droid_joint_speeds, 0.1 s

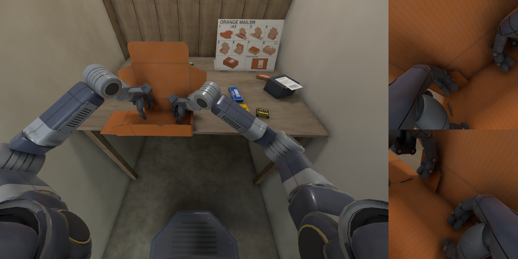R joints 13 66 -63 86 49 -70 44, 541 82 17, -6 32 -94, 92 38 7, 26, tips 18 30 123, 23 72 125, 7 69 123, -10 40 65, -21 39 59. L joints 52 80 -69 100 62 -81 37, 542 212 54, 0 -4 -100, -99 10 0, 56, tips 15 -11 124, 24 -81 125, 6 -82 125, -10 -40 66, -21 -39 60. Torso joints 366. Base. Head 0 50. Camera 107 1 444, 65 0 -76, 0 -100 0

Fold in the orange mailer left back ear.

[0.00, 0.00, 0.00, 0.01, 0.00, 0.00, 0.00, 0.63, 0.000, 0.000, 0.000, 0.000, 0.000, 0.000, 0.000, 0.000, 0.000, 0.000, 0.000, 0.000, 0.000, 0.000, 0.000, 0.48, -0.21, 0.16, 0.24, 0.09, 0.20, -0.35, 0.40, 0.000, 0.000, 0.000, -0.004, -0.012, 0.008, 0.000, 0.000, 0.000, 0.000, 0.000, 0.000, 0.000, 0.000, 0.000, 0.000, 0.000, 0.000, 0.00, 0.00, 0.00]
